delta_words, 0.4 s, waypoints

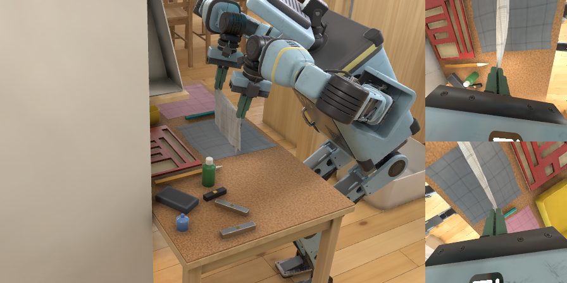R 48 637 1484, -17 98 -13, -97 -19 -14, 2. L 112 636 1280, -21 98 0, 97 21 14, 2. Base. Camera 796, 2 50 87, 100 -4 0

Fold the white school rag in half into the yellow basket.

R near 1 tipaway 0 close 2 L right 1 near 1 tipaway 0 close 2 B507437470
